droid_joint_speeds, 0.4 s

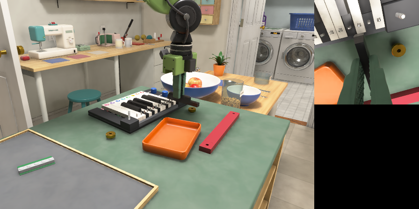R joints -9 42 87 0 52 -135, 930 142 899, -1 0 -100, 58 81 0, 10. Torso joints 531. Camera 910 -559 1158, -6 93 -37, 100 7 1

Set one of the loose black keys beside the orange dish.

[0.06, 0.13, -0.04, 0.00, -0.09, -0.05, 1.00, 0.001]
